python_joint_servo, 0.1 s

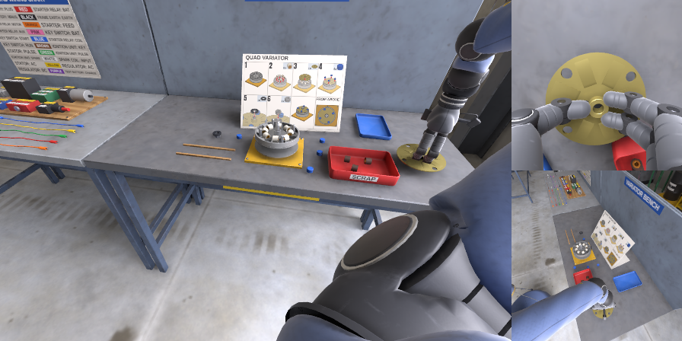R joints 27 138 -67 111 -47 29 -20, 194 -896 39, 1 0 -100, -24 97 -1, 15, tips 0 -20 158, 15 18 161, -15 17 161. Torso joints 536. Base. Head -43 39. Camera 113 -69 483, 57 -53 -63, -68 -73 -1
arm.servo_j([0.470, 2.414, -1.177, 1.932, -0.826, 0.501, -0.353])
arm.gripper.move(0.015)
arm.move_thumb(0.000, -0.020, 0.158)
arm.move_index(0.015, 0.018, 0.161)
arm.move_middle(-0.015, 0.017, 0.161)
torso.move(0.536)
base.move(0.000, 0.000, 0.000)
head.move(-0.748, 0.678)

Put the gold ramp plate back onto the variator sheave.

arm.servo_j([0.443, 2.437, -1.100, 1.944, -0.862, 0.543, -0.321])
arm.gripper.move(0.000)
arm.move_thumb(0.000, -0.003, 0.149)
arm.move_index(0.015, 0.001, 0.152)
arm.move_middle(-0.015, 0.001, 0.152)
